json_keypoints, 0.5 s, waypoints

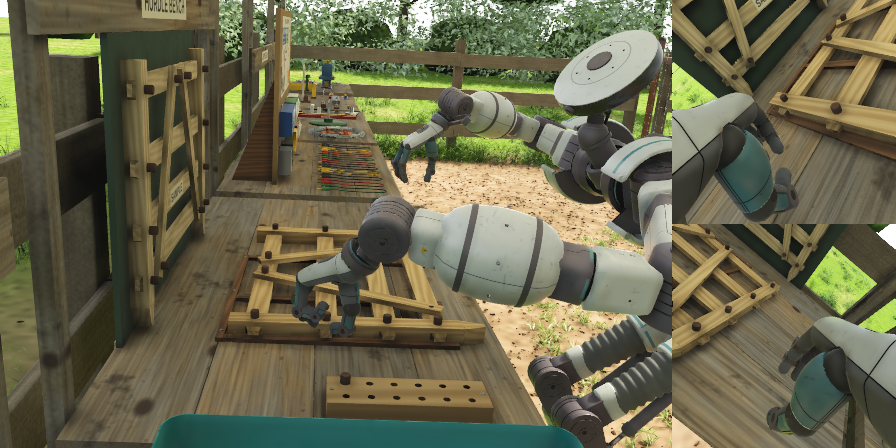R 528 -424 159, -1 0 -100, 98 17 -1, 52, tips 21 22 153, 30 94 155, 5 94 155. L 812 494 76, 3 -1 -100, -84 55 -3, 12, tips 24 -35 133, 26 -81 135, 8 -54 93. Base. Camera 834 1540 588, -3 -96 -29, -100 2 5
{"right": {"points": [529.1, -423.8, 278.9, 492.7, -430.4, 159.2, 563.4, -418.0, 158.6], "thumb": [21.3, 21.7, 153.3], "index": [30.3, 94.0, 154.7], "middle": [5.4, 93.9, 154.5]}, "left": {"points": [808.1, 496.0, 195.5, 798.3, 503.2, 75.0, 824.9, 485.8, 76.0], "thumb": [24.1, -35.4, 132.8], "index": [25.8, -80.8, 135.4], "middle": [8.3, -54.4, 92.7]}, "base": [0.0, 0.0, 0.000]}

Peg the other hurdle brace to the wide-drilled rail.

{"right": {"points": [529.1, -423.6, 279.0, 492.7, -430.4, 159.3, 563.3, -418.0, 158.6], "thumb": [21.2, 21.9, 153.3], "index": [30.2, 94.1, 154.7], "middle": [5.5, 93.9, 154.5]}, "left": {"points": [771.9, 596.0, 186.3, 761.6, 603.3, 65.9, 788.2, 585.9, 66.8], "thumb": [24.2, -35.4, 132.8], "index": [25.6, -80.6, 135.4], "middle": [8.0, -54.6, 92.3]}}
